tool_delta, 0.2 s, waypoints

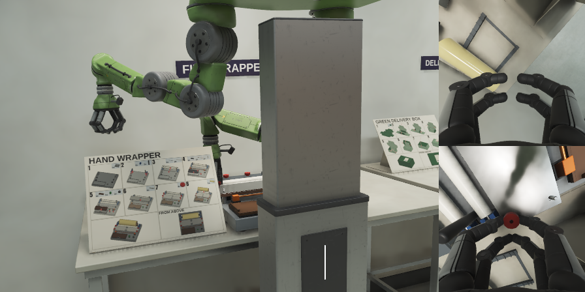R -40 350 1347, 1 100 -1, -17 -1 -99, 20, tips 19 -18 145, 18 18 146, -18 5 145, -18 -5 145. L -424 150 1367, 0 100 0, -60 0 -80, 14, tips 18 15 131, 18 -15 131, -18 -15 130, -18 15 131. Base. Camera 462, -1 15 99, 100 4 0

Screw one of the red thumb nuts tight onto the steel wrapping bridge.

R501492502500500552485t499520492i501469485m500472481r500529481 L500500500t500500500i500500500m500500500r500500500 B500500500
